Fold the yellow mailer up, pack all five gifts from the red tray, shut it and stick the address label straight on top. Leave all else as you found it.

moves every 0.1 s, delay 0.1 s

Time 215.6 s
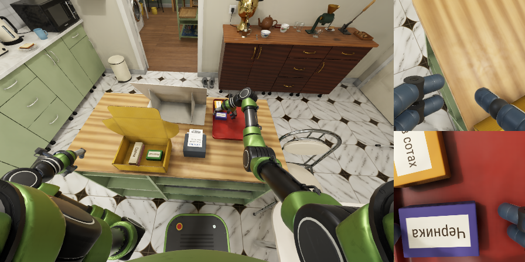C554 R540680414494597524599509489097t500434645i512544646m488553646e555632312 L367644315466585540554483582029t500524646i512477646m488477647e433658250 E500554

Rt500536499i500484497m500480498
Rt500534495i500480496m500482497
Rt500526497i500485497m500488498
Rt500518499i500490499m500493500
Rt500510500i500496500m500498500
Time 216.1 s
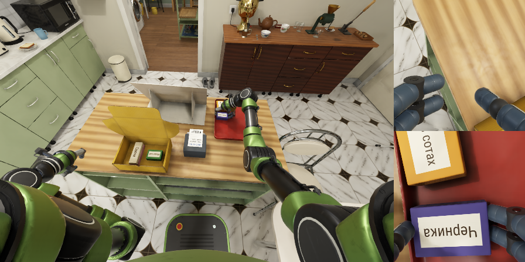C554 R539680414491597525599511490069t500448646i512533646m488534646e555632312 L367644315466585540554483582029t500524646i512477646m488477647e433658250 E500554

Rt500505501i500500501m500502501
Rt500504501i500500501m500503501
Rt500504500i500501500
Rt500504500
Rt500504500m500502500
Rt500504501
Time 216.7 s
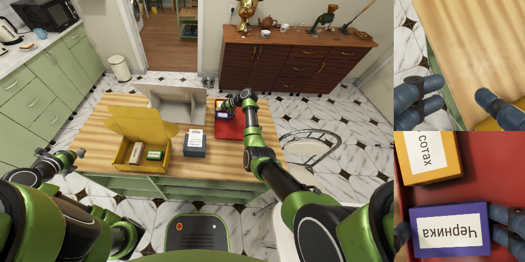C554 R539680414492597525599511489074t500445645i512535646m488536646e555632312 L367644315466585540554483582029t500524646i512477646m488477647e433658250 E500554

Rt500503501
hold
Rm500502500
Ri500500501
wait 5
R499503498499500493500i500501500m500503501
R498502498498500489500t500504501i500506500m500507501
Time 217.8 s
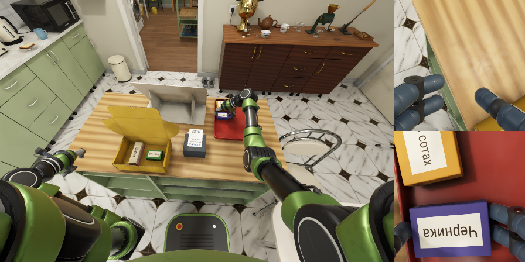C554 R540680414492597525599511489075t500445645i512536647m488537646e555632312 L367644315466585540554483582029t500524646i512477646m488477647e433658250 E500554

R498502498498500489500t500505501i500511500m500510501
Ri500512500m500510500
Rt500505500
Rt500506500
hold
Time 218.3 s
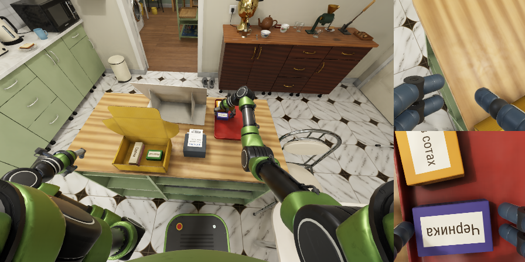C554 R539679414500597524599503489084t500446645i512547647m488548647e553632312 L367644315466585540554483582029t500524646i512477646m488477647e433658250 E500554

Rt500506501
Rt500504501i500497499m500496499
R502506498t500503501i500496500m500496500
Rt500502501i500496500m500495500
Ri500495500m500495500
Ri500495500m500495500
Ri500495500m500495500
Ri500495500m500495500
